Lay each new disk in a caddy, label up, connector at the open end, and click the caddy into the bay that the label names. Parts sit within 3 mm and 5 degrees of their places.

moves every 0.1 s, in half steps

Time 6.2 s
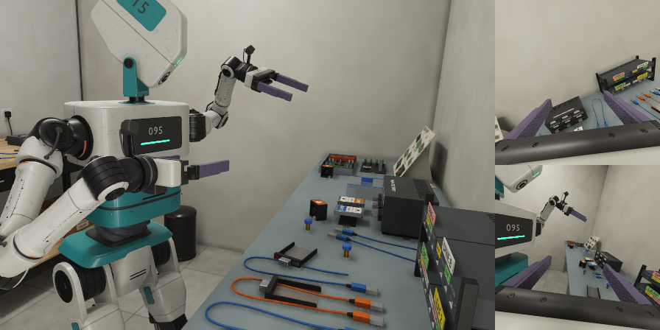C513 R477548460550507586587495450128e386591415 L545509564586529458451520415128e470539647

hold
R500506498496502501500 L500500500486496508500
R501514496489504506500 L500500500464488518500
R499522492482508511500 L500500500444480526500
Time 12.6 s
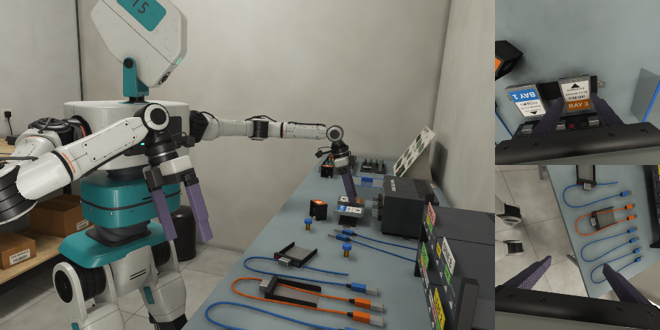C513 R472586439532594487566469431128e401551399 L609610597532594489533500594069e514547621

L500480500
L498456498
L491432484500502498500
L479426468500506498500
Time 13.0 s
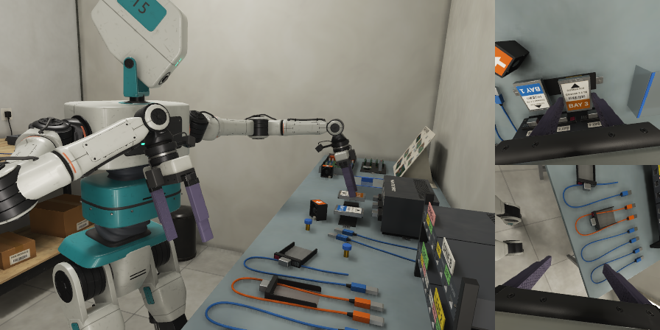C513 R473586439532594487566469431128e401551399 L608602596532594489534499594069e514545622

L473448456500516500500
L469478448500530502500
L461494436498536500500
L453498424498536500500
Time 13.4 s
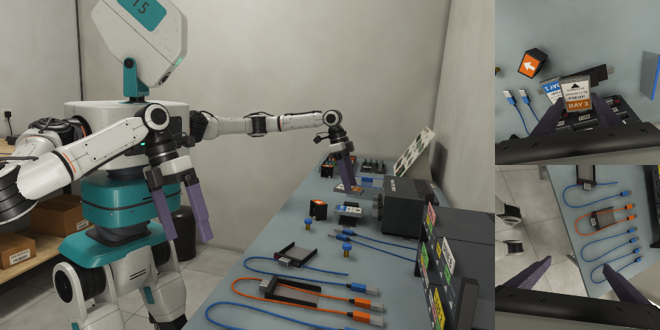C513 R473586439532594487566469431128e401551399 L601595584530594483551499586069e512544624

L448498419500536500500
L448500417500536502500
L448500419500536502500
L448498419500536500500
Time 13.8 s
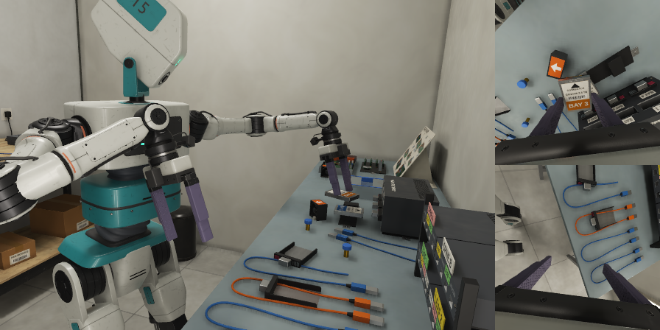C513 R473586439532594487566469431128e401551399 L589595566524594476573499568069e512544624

L446498419500536500500e510502492
L446500419498536502500e515498486
L448498419498536502500e516506481
L449498422500536500500e518514477
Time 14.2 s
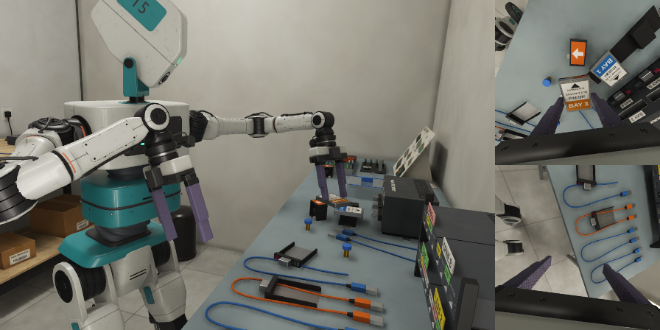C513 R473586439532594487566469431128e401551399 L577595548516594470589500545069e514545621

L447500421500536500500e521512473
L447498421500536500500
L447498421500536500500
L447498421498536500500
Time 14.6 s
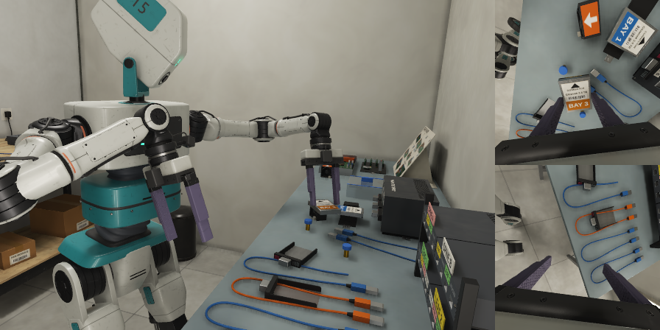C513 R473586439532594487566469431128e401551399 L565595530507594467598499519069e520548613

L447498421498536502500
L445498421500536502500
L447498423500536500500
L447500423498536500500
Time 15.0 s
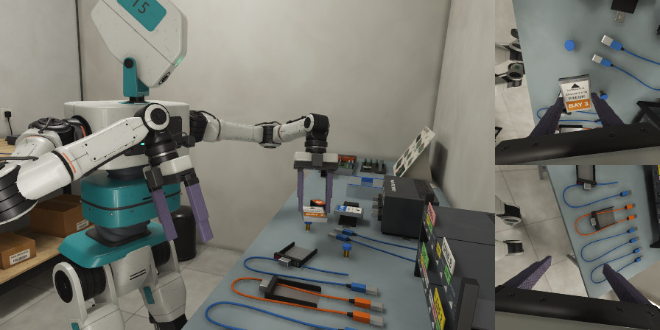C513 R473586439532594487566469431128e401551399 L553595513497594466600500490069e526552602

L447498423498536500500
L447498423500536500500e523502429
L447500423500536500500
L449500426498536500500
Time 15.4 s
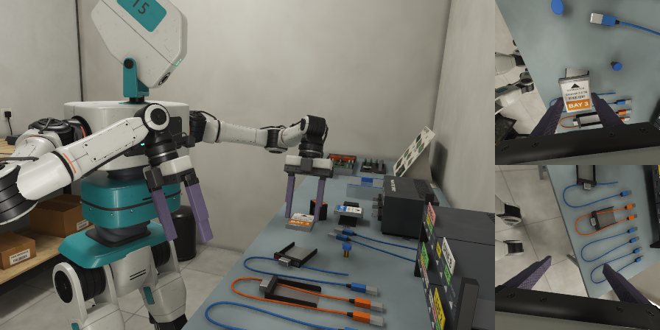C513 R473587439532594487566469431128e401551399 L541595495488594469593500463069e531553586

L458502441498534500500
L468510455500530500500
L476532463500518500500
L481552470
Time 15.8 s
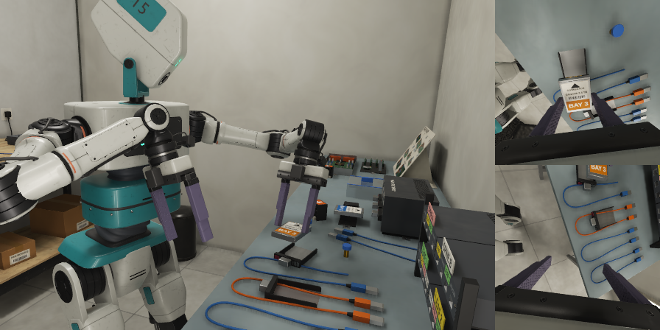C513 R473586439532594487566469431128e401551399 L533599484481594472583500443069e532556574

L489554484
L495546495
L498526500
hold
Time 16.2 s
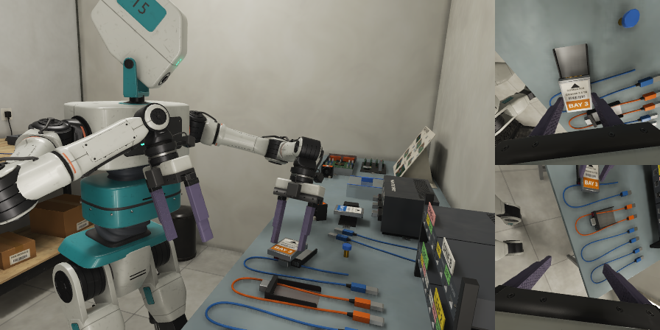C513 R473586439532594487566469431128e401551399 L532609482481594472583500444069e531560573

hold
L502498500
hold
L505498507500502502500
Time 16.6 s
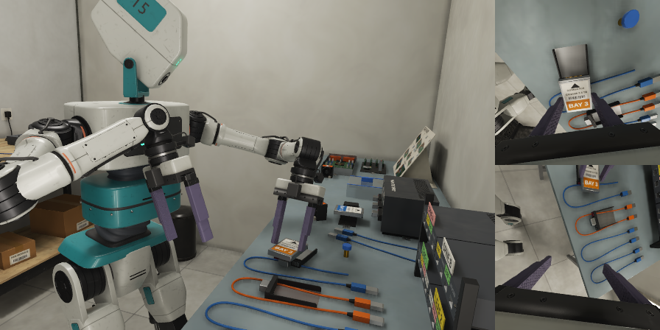C513 R473586439532594487566469431128e401551399 L532609482481594472582500443069e531560573

L513498519501502504500
L524498535505500507500
L534500547507500507500
L534502547505500507500
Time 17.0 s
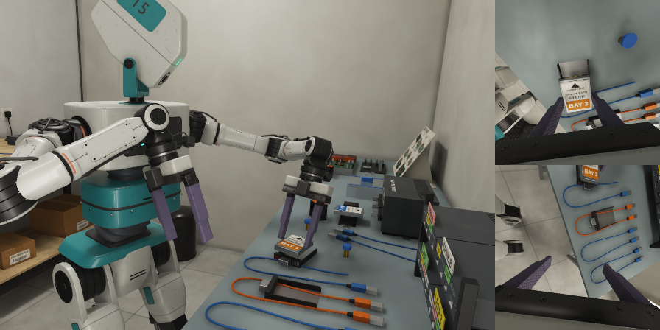C513 R473586439532594487566469431128e401551399 L538609490476594475582506443069e531560577

L526508535503500505500
L514512521
L505514507502500500500
L500512500
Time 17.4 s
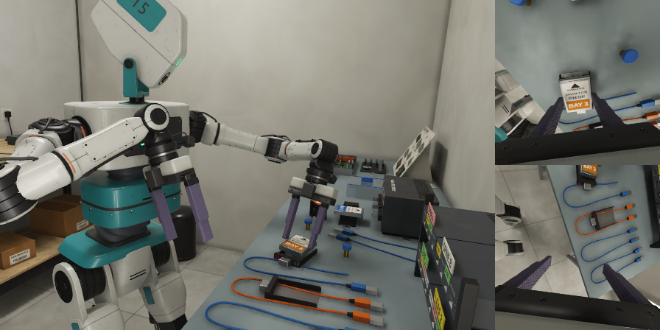C513 R473586439532594487566469431128e401551399 L541612494474594476582508443069e530560579

L498510498
L499508496e500496500
L501506496
L501504496498500498500
